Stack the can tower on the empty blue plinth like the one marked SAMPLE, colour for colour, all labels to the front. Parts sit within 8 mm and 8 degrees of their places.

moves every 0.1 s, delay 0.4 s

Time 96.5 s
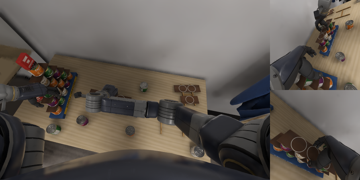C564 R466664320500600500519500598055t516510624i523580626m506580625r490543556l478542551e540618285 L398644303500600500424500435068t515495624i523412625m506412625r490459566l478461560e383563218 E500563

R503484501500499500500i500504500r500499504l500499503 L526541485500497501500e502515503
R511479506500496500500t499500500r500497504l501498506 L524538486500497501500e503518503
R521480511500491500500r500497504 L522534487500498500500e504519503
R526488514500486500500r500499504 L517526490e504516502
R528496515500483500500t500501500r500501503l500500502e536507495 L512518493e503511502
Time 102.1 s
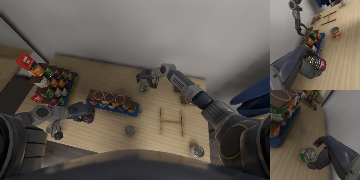C564 R519681355500600500410500544068t515505624i523588626m506588625r490540566l478539559e586616283 L442664291500600501413500451050t515486624i524422625m506421625r490459558l479460553e378561239 E500563

L541475527500502499500e511510541
L540476531e516507546
L539480532500500500500
L536486529
L526497520
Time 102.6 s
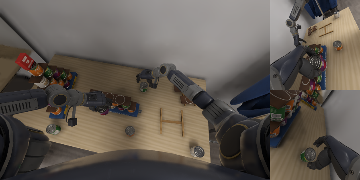C564 R519681354500600500410500544068t515505624i523588626m506588625r490540566l478539559e586615283 L466649302500600500406500467050t516486624i524422625m506422625r490457556l478459551e380561263 E500563

L515505511
L506505504
L501502500
L500500499
hold
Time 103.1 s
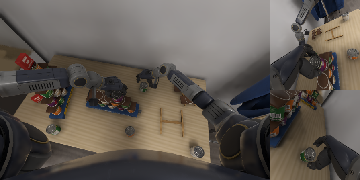C564 R519681354500600500410500544068t515505624i523588626m506588625r490540566l478539559e586615282 L481645315499600500406499467050t516486624i524422625m506421625r490457556l478458551e389566281 E500563

R501501500 L501500499
R500507500 L501504499
R500514499 L500508499
R500518498 L500510499
R500518499 L500509499
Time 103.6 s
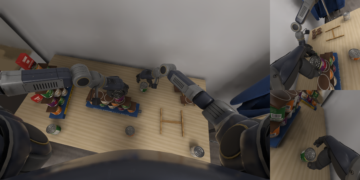C564 R519681354500600500410500544068t515505624i523588626m506588625r490540566l478539559e586615282 L482646316500600500406500467050t515486624i524422625m506421625r490457556l478458551e389567282 E500563

R500513499 L501507498
R500508499 L501505499
R501504499 L500502499
hold
hold
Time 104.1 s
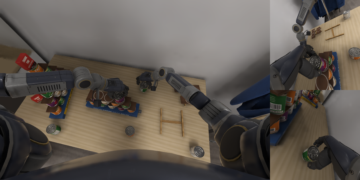C564 R519690354500600500410500544068t515505624i523588626m506588625r490540566l478539559e583617283 L482651316500600500406500467050t516486624i524422625m506422625r490457556l478458551e390570282 E500563

hold
hold
hold
R499499499
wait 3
R500500499t500508500i500493500m500492500 L501503499t501481497i499509499m500509498
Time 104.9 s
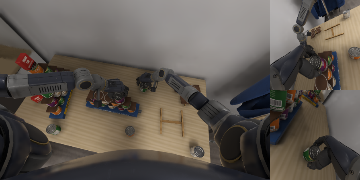C564 R519691354500600500410500544068t515505624i523588626m506588625r490540566l478539559e582617283 L481651316500600500406500467050t515486624i524422625m506422625r490457556l478458551e390571282 E500563

R500501499t500512500i500489500m500488500 L501505499t499500500i500501500m500501500e502501503
Rt500511500i500490500m500488500 L501504499t500502500i500498500m500499500
Rt500498500i500489500m500488500 Lt500502500i500497500m500497500
Rt500505499i500498499m500497499 L500501498t500502500i500496500m500496500
R501498499t501521497i499493498m500493497r500500498l501500498 L500498498t500507500i500493500m500492500r500501502l500501501
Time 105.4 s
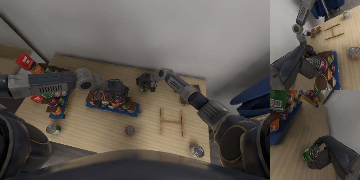C564 R518691354500600500410500544056t515511625i523582626m506582625r490540566l478539559e582617283 L482653316500600500406500467051t515487624i524421625m506421625r490457556l478458551e390571282 E500563

R501490499t503537492i499491498m500490496r500500497 L500491499t500507500i500493500m500493500r501503503l501503503
R501480499t503537492i499486498m500486496l501501497 L500482499t500505500r500502506l501502505
R500467499500504501500t503536491i499482497m500481495r500500497e513495498 L498470498t500501500r500501504
R499456498500509500500t502534491i498480496r500500497l501500498 L494462498
R498454497500513500500l500500498 L480468496t500499500r500500502l500499503
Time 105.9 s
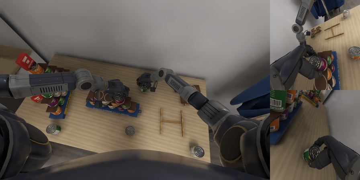C564 R518690354500600500410500544050t515513624i524579625m506579625r490540564l479539558e583617282 L482652316500600500406500467066t515494625i524414625m506413625r490459558l478460552e390570282 E500563

R495456496500516500500t502535491i498481497r500500497l500500498 L466482494r500500502
R491459495500518500500 L460504492r500500502e482497461
R487460494500519500500i498482497r500501497l500501498 L460522489r500500502l500500502e485510460
R483463492500520500500 L461530484r500500502e489518458
R479467490500520500500 L464529478r500500502e491516455
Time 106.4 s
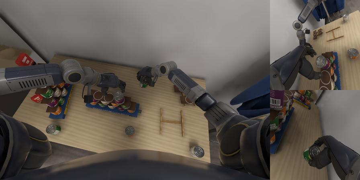C564 R517669353500600500420500560050t515514624i524579625m506578625r490540560l479540555e588616279 L473637315500600501406500466069t515495625i524412625m506412625r490460563l478460557e383559273 E500563

R474472488500519501500r500501498l500501498 L467527471500500500500l501501501e494512453
R470476486500519501500 L469525466l501501500e498509454
R467481484500519500500 L471523463
R465486484500519500500r499502499 L473522461
R464491484500519500500 L474522461
